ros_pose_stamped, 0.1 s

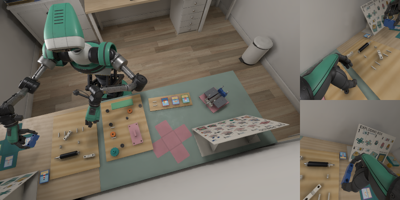R 707 -125 192, 2 24 -97, 99 -11 0, 43, tips 15 7 125, 16 86 125, 6 45 63, -10 43 56, -22 42 51. L 541 183 173, -1 -31 -95, -100 0 1, 43, tips 15 -17 125, 24 -76 125, 6 -76 126, -10 -40 66, -21 -39 59. Base. Camera 778 612 1021, -43 -8 -90, -11 99 -4
right_pose: {position: {x: 0.7065, y: -0.1252, z: 0.1923}, orientation: {x: -0.738, y: -0.664, z: -0.088, w: 0.081}}
right_gripper: {position: 0.0431}
right_thumb: {thumb_x: 0.0150, thumb_y: 0.0071, thumb_z: 0.1247}
right_index: {index_x: 0.0156, index_y: 0.0856, index_z: 0.1255}
right_middle: {middle_x: 0.0061, middle_y: 0.0448, middle_z: 0.0627}
right_ring: {ring_x: -0.0101, ring_y: 0.0435, ring_z: 0.0557}
right_little: {little_x: -0.0219, little_y: 0.0419, little_z: 0.0505}
left_pose: {position: {x: 0.5407, y: 0.1831, z: 0.1728}, orientation: {x: 0.700, y: -0.697, z: 0.107, w: 0.113}}
left_gripper: {position: 0.0435}
left_thumb: {thumb_x: 0.0152, thumb_y: -0.0175, thumb_z: 0.1248}
left_index: {index_x: 0.0238, index_y: -0.0757, index_z: 0.1252}
left_middle: {middle_x: 0.0061, middle_y: -0.0762, middle_z: 0.1257}
left_ring: {ring_x: -0.0098, ring_y: -0.0399, ring_z: 0.0664}
left_little: {little_x: -0.0213, little_y: -0.0388, little_z: 0.0592}
base: {forward: 0.0000, left: 0.0000, turn_left: 0.000}

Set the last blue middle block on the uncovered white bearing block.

right_pose: {position: {x: 0.7061, y: -0.1230, z: 0.1931}, orientation: {x: -0.739, y: -0.664, z: -0.087, w: 0.079}}
right_gripper: {position: 0.0277}
right_thumb: {thumb_x: 0.0167, thumb_y: 0.0370, thumb_z: 0.1207}
right_index: {index_x: 0.0180, index_y: 0.0549, index_z: 0.1204}
right_ring: {ring_x: -0.0102, ring_y: 0.0437, ring_z: 0.0555}
right_little: {little_x: -0.0215, little_y: 0.0419, little_z: 0.0505}
left_pose: {position: {x: 0.5405, y: 0.1853, z: 0.1726}, orientation: {x: 0.701, y: -0.696, z: 0.108, w: 0.113}}
left_gripper: {position: 0.0434}
left_thumb: {thumb_x: 0.0153, thumb_y: -0.0175, thumb_z: 0.1248}
left_index: {index_x: 0.0238, index_y: -0.0760, index_z: 0.1260}
left_ring: {ring_x: -0.0099, ring_y: -0.0399, ring_z: 0.0666}
left_little: {little_x: -0.0211, little_y: -0.0388, little_z: 0.0590}
base: {forward: -0.0006, left: 0.0366, turn_left: 0.058}
